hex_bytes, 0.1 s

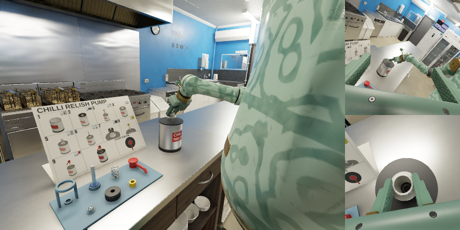R 2 226 817, -40 77 50, 78 -1 63, 34. L -259 -134 227, 31 7 95, 90 -34 -26, 110. Base. Camera 422, 1 28 96, 100 -3 0

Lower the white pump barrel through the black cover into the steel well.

7D87FE82B800800800C86800800800800800800000800800800
